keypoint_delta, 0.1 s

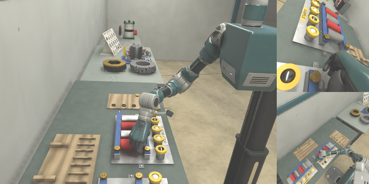R 51 643 770, 2 100 4, -36 5 -93, 13, tips 16 25 107, 18 63 106, 6 44 74, -10 40 66, -21 39 59. Base. Camera 693, 2 42 91, 100 -5 0

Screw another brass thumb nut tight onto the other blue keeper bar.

R511501501501499503497499495t501501499i499505502m500500500r500500500l500500500
